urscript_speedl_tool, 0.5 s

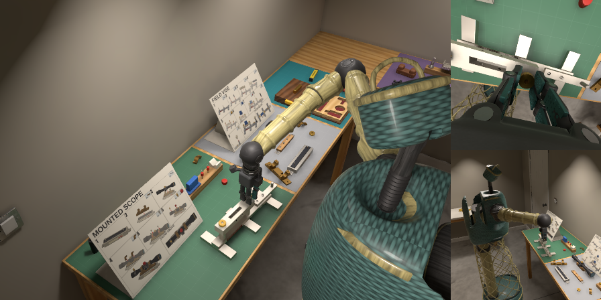R 103 1200 1072, 0 100 0, 64 0 76, 26. Base. Camera 1347, 1 66 75, 100 -1 0

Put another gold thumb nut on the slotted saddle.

speedl(in_tool([0.000, 0.006, 0.001, 0.00, 0.00, 0.00]), a=5)
rq_move(254)
set_base([0.000, 0.000, 0.000])
